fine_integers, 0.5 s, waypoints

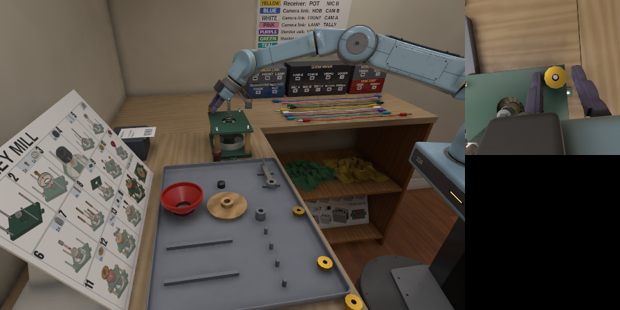R 855 -164 121, 59 19 -79, 31 -95 0, 37. Camera 710 713 451, 8 -86 -50, -100 -9 0
85499,-16376,12095,-28401,-4546,-9824,3664

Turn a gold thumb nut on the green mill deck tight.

85352,-16725,12157,-27622,-6328,-9631,2366
